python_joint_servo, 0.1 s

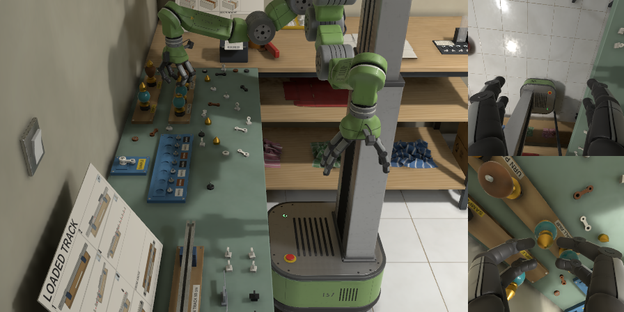R joints -10 16 25 67 126 140 -6, 559 -113 99, -1 0 -100, -79 62 1, 29, tips 18 -23 131, 18 23 131, -18 22 130, -18 -22 130. L joints 94 -31 92 55 111 158 -160, 54 565 209, 0 0 -100, 100 7 0, 126, tips 18 74 147, 18 -74 147, -18 -74 147, -18 74 147. Torso joints 744. Base. Camera 348 1728 1016, 0 -83 -56, -100 0 -1
right.servo_j([-0.171, 0.286, 0.442, 1.171, 2.199, 2.450, -0.107])
right.gripper.move(0.029)
right.move_thumb(0.018, -0.023, 0.131)
right.move_index(0.018, 0.023, 0.131)
right.move_middle(-0.018, 0.022, 0.130)
right.move_ring(-0.018, -0.022, 0.130)
left.servo_j([1.648, -0.538, 1.614, 0.959, 1.940, 2.764, -2.785])
left.gripper.move(0.126)
left.move_thumb(0.018, 0.074, 0.147)
left.move_index(0.018, -0.074, 0.147)
left.move_middle(-0.018, -0.074, 0.147)
left.move_ring(-0.018, 0.074, 0.147)
torso.move(0.744)
base.move(0.000, 0.000, 0.000)

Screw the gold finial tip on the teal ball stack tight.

right.servo_j([-0.183, 0.216, 0.543, 1.135, 2.201, 2.442, -0.631])
